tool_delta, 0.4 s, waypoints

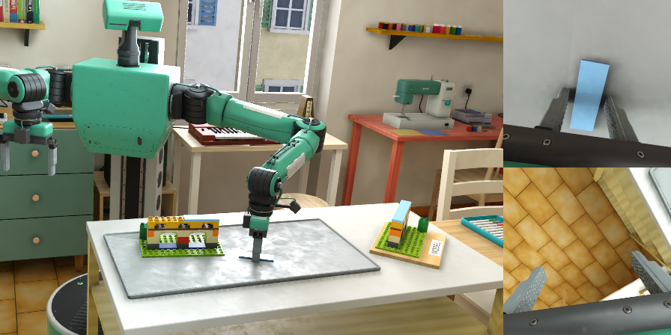R -528 514 1492, 1 100 0, 100 -1 -9, 110. L 80 714 1520, 0 100 0, -10 0 -100, 46. Base. Camera 1514, 3 29 96, 100 -9 0

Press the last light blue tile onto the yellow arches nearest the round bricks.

R500500500 L501500497500500500454 B500500500
